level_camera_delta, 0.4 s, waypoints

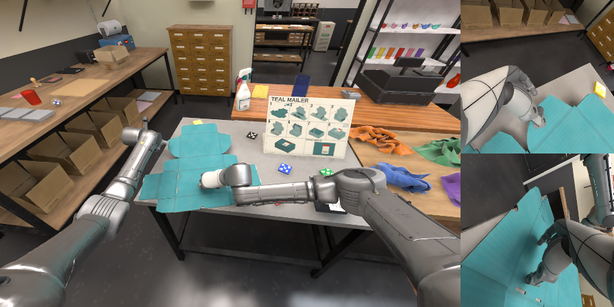R -85 649 499, -6 84 55, -100 -3 -6, 51, tips 11 3 134, 15 94 136, 7 47 76, -11 44 67. L -341 605 733, 63 60 49, 77 -50 -39, 16, tips 16 -28 122, 18 -73 123, 7 -47 80, -11 -44 71. Base. Head 3 42. Camera 664, 0 68 74, 100 0 0

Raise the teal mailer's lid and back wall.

R502515500497501503503t500500500i502507499m500500504r500500504 L533517508500499501501t500500500i500500500m500500500r500500500 B500500500
